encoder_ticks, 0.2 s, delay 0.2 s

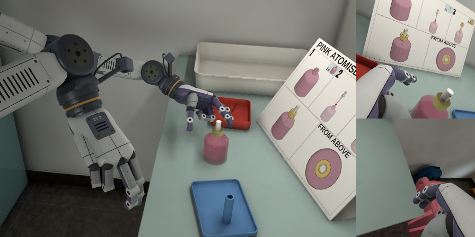R joints 94 34 -92 100 -123 101 -74, 597 -171 992, 0 0 -100, 73 -68 0, 79, tips 15 0 124, 24 94 125, 7 94 125, -10 40 66, -21 39 59. L joints 42 33 -36 65 76 -26 39, 758 220 876, 35 -81 -47, -92 -39 0, 96, tips 16 12 123, 23 -102 125, 6 -106 125, -10 -40 65, -22 -39 59. Torso joints 669. Camera 729 -658 1449, -5 84 -54, 100 9 4
3112,2430,1005,3186,653,3201,1206,79,15,0,124,24,94,125,7,94,125,-10,40,66,-21,39,59,2526,2424,1638,2790,2917,1748,2497,96,16,12,123,23,-102,125,6,-106,125,-10,-40,65,-22,-39,59,669

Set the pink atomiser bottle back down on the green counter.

3112,2430,1005,3186,653,3201,1206,79,15,0,124,24,94,125,7,94,125,-10,40,66,-21,39,59,2529,2518,1653,2871,2958,1694,2527,96,16,12,123,23,-105,124,6,-106,125,-10,-40,66,-21,-39,60,669
